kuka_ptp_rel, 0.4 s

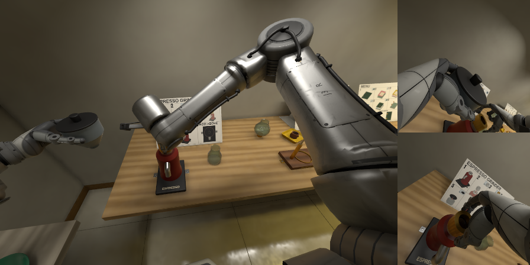R joints 110 36 -100 125 65 -80 125, 563 33 224, 0 -1 -100, 99 -16 0, 71, tips 11 7 134, 26 94 135, 7 94 136, -11 43 71. L joints 7 88 -20 127 32 5 133, 563 280 339, 15 -98 -15, -99 -15 0, 98, tips 9 6 133, 25 -109 135, 7 -107 135, -11 -107 132. Torso joints 658. Base. Head -13 39. Camera 138 -16 608, 76 -17 -63, -22 -98 0

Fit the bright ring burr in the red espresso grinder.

R: PTP_REL {A1 -3.41, A2 10.19, A3 -2.18, A4 0.56, A5 -7.58, A6 30.07, A7 -42.65}
R: GRIP(71.3)
L: PTP_REL {A1 -0.12, A2 0.12, A3 0.13, A4 -0.03, A5 0.06, A6 0.14, A7 0.06}
L: GRIP(82.8)
